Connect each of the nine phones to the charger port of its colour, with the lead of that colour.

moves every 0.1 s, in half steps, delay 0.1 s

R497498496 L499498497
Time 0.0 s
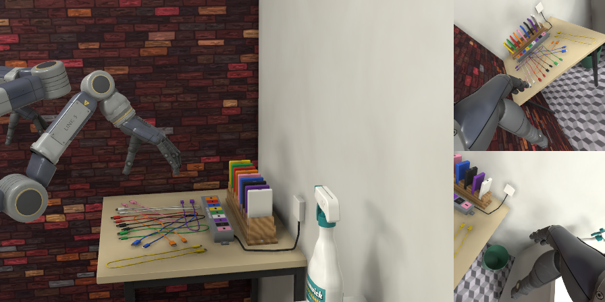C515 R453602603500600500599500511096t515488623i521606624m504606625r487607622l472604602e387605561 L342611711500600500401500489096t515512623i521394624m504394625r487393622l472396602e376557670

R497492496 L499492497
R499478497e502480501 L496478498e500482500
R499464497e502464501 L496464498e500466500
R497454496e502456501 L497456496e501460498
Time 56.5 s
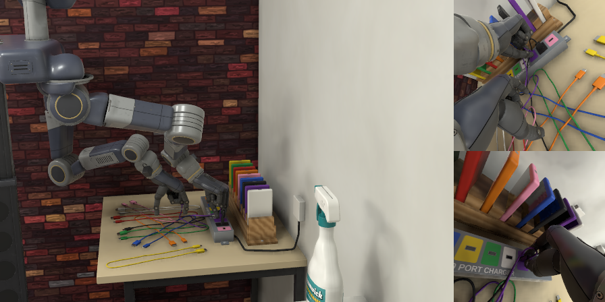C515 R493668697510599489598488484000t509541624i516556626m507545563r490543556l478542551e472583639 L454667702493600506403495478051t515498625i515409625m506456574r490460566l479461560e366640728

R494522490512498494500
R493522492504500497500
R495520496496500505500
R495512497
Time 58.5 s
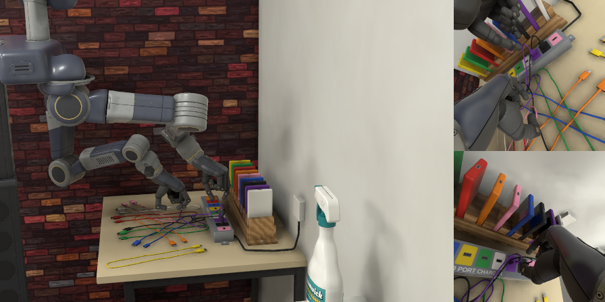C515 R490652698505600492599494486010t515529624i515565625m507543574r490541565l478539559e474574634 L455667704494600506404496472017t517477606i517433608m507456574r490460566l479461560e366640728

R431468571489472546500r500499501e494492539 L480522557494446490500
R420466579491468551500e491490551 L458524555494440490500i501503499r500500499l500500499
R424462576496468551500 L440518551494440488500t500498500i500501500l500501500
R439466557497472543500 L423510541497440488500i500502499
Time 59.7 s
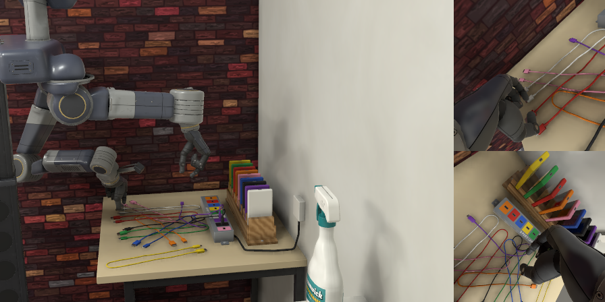C515 R467640720457588477587547517010t515529624i515564626m507543574r490540566l479539559e471573648 L409671722503600508504507400013t517473606i517434607m507456574r490460566l479461560e336635717

L461514493502470505500e493488455
L482510496501484503500e499494475
Le502498492
L498500499
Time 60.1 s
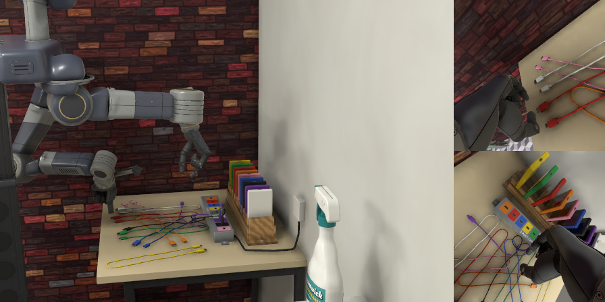C515 R467640720457588478587547517010t515529624i515564626m507543574r490540566l479539559e471573648 L402673721498600509524509403013t517473606i517434607m507456574r490460566l479461560e333632708

hold
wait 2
R499500497 L499500497
hold
hold
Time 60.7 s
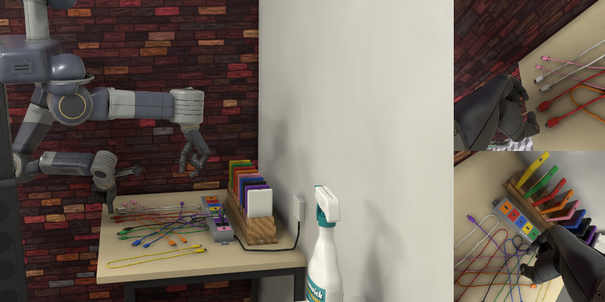C515 R467640720457588478587547517010t515529624i515564626m507543574r490540566l479539559e471572648 L402673721498600509523509403013t517473606i517434607m507456574r490460566l479461560e334632708

R499498497
hold
hold
L496520500500496500500e497496483
L492536503500492500500e493488468
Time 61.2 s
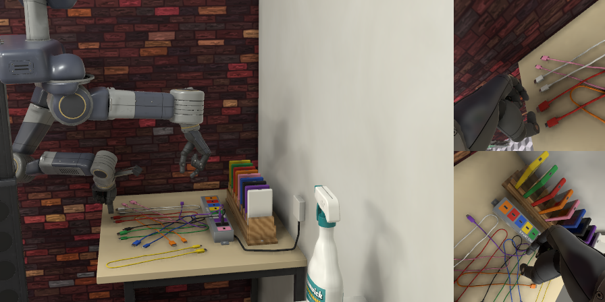C515 R467640719457588478587547517010t515529624i515564626m507543574r490540566l479539559e472573648 L402674721498600509524509403013t517473606i517434607m507456574r490460566l479461560e334632708

L487534500e489484468
L484522497500498500500e487484476
L488516497e491490482
L498512499e499494484
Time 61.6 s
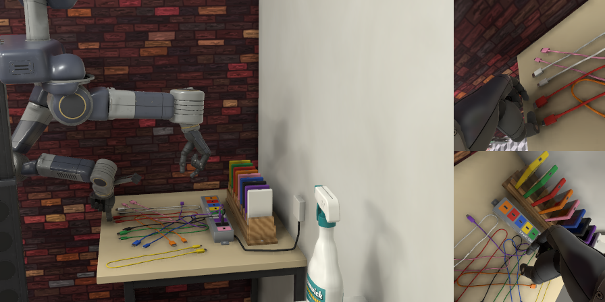C515 R467640719457588478587547517010t515529624i515564626m507543574r490540566l479539559e472572648 L400680721497600509527509404013t517473606i517434607m507456574r490460566l479461560e331629702

L508506502e510500485
L516500503e515502487
L518500504e517502488
L515500505e517502488
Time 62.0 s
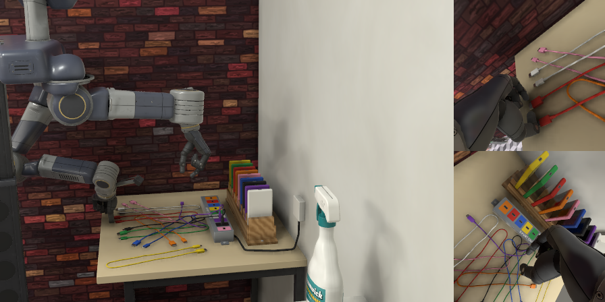C515 R467640719457588478587547517010t515529624i515564626m507543574r490540566l479539559e472573648 L402682721497600509527509404013t517473606i517434607m507456574r490460566l479461560e332629698

L513502504e514504493
L510502503
L506502501
hold
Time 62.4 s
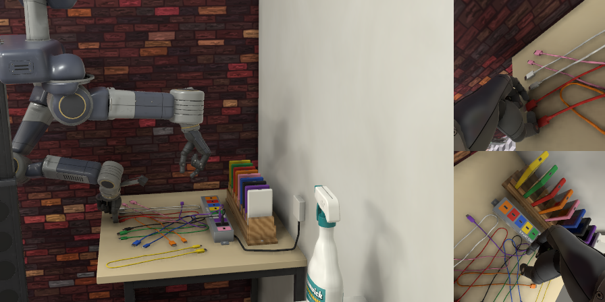C515 R467640719457588478587547517010t515529624i515564626m507543574r490540566l479539559e472572648 L405682722497600509527509404013t517473606i517434607m507456574r490460566l479461560e335629697

Lt501500501
Lt501501501
Rt500496500i500504499 Lt501497501i500504501
Rt500495500i500505499 Lt501495500
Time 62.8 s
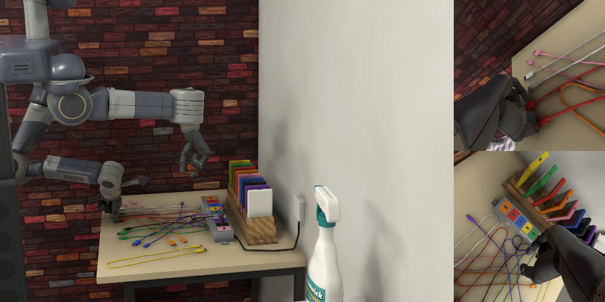C515 R467640719457588478587547517010t515529624i515564626m507543574r490540566l479539559e472572648 L405682722497600508527509404013t517473606i517434607m507456574r490460566l479461560e335630697

Ri500504500 Li501505500
Li501505500
Li501505500
Lt500501501i500501500
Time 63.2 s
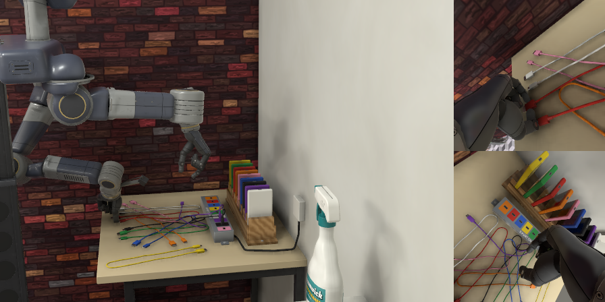C515 R467640719457588478587547517017t515524624i515569625m507543574r490540566l479539559e472573648 L405682722497600508527509404006t517468606i518439608m507456574r490460566l479461560e335630697

Lt500500499i500502498r500500499l500500499
Lt501497498i501505497m500500497r500500497l500500497
L498498499t501494497i501507496l501500497
L498492499i501506497m500500497r500500497
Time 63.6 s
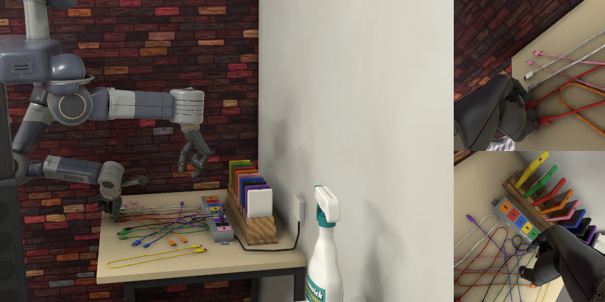C515 R467640719457588478587547517017t515524624i515569625m507543574r490540566l479539559e472573648 L405682722497600508527509404005t518468606i518441607m507456572r490460565l478461558e335630697

L498484499t500493497i501508497m500500497r500500497l501499498
L498474499m500500497r500500497l501500498
L500466500m500500497r500500497l500500498
R505496498496504500500 L514466502503502499500m500500497r500500497l500500498
